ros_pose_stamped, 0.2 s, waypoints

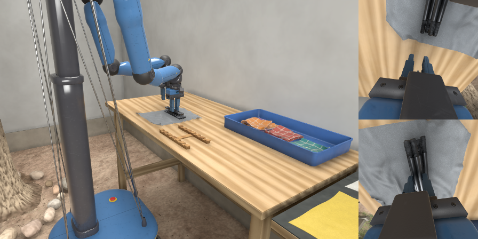R 447 14 39, -1 3 -100, 100 2 -1, 23. L 471 159 72, 0 -3 -100, -100 0 0, 24. Base. Camera -331 -1233 478, 52 79 -32, 84 -54 1
right_pose: {position: {x: 0.4469, y: 0.0139, z: 0.0390}, orientation: {x: -0.700, y: -0.714, z: -0.009, w: 0.015}}
right_gripper: {position: 0.0232}
left_pose: {position: {x: 0.4711, y: 0.1594, z: 0.0721}, orientation: {x: 0.707, y: -0.707, z: 0.010, w: 0.010}}
left_gripper: {position: 0.0240}
base: {forward: 0.0000, left: 0.0000, turn_left: 0.000}

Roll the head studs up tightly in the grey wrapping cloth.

right_pose: {position: {x: 0.4544, y: 0.0136, z: 0.0388}, orientation: {x: -0.706, y: -0.708, z: -0.010, w: 0.015}}
right_gripper: {position: 0.0149}
left_pose: {position: {x: 0.4709, y: 0.1594, z: 0.0722}, orientation: {x: 0.707, y: -0.707, z: 0.010, w: 0.010}}
